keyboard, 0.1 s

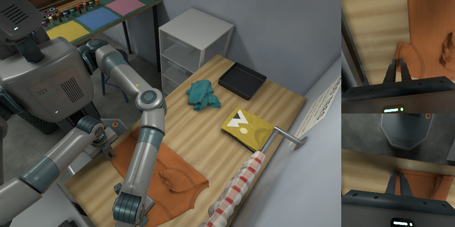R -280 814 330, 1 100 1, 66 -1 75, 13. L -114 813 77, 0 100 0, 67 0 74, 14. Base. Camera 1608, 0 82 57, 100 0 0

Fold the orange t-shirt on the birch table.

R> d1 w1 x3 L> d1 w1 x3
